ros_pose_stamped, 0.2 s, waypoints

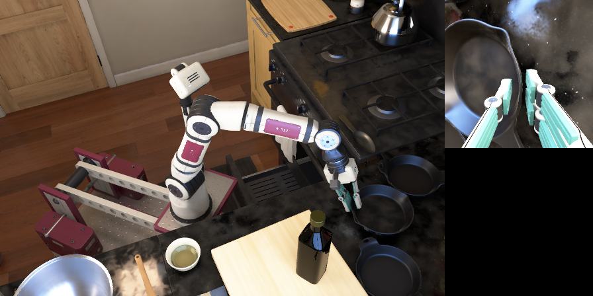R 956 46 824, 44 -13 -89, -90 -13 -43, 18. Camera 1040 -774 1921, -37 58 -73, 89 45 -9
pose: {position: {x: 0.9559, y: 0.0457, z: 0.8244}, orientation: {x: -0.719, y: 0.653, z: -0.215, w: 0.101}}
gripper: {position: 0.0180}

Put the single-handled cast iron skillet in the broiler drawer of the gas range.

pose: {position: {x: 0.9571, y: 0.0452, z: 0.8214}, orientation: {x: -0.719, y: 0.653, z: -0.215, w: 0.101}}
gripper: {position: 0.0165}
